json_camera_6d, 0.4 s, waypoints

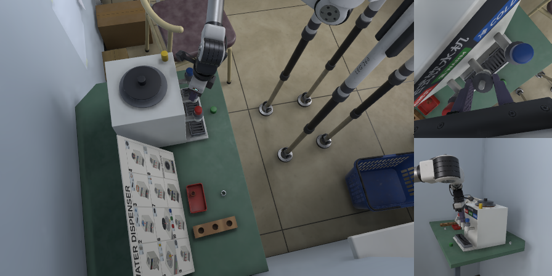R -44 -157 1068, -25 37 89, 31 -85 44, 37. Base. Camera 1121, 5 -35 -94
{"arm": {"position": [-0.044, -0.157, 1.068], "rotation": [-0.919, -0.383, -0.097, 0.306, -0.845, 0.438], "gripper": 0.037}, "base": [0.000, 0.000, 0.000]}

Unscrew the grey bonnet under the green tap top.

{"arm": {"position": [-0.045, -0.156, 1.069], "rotation": [-0.802, 0.437, -0.407, -0.543, -0.817, 0.192], "gripper": 0.027}, "base": [0.000, 0.000, 0.000]}
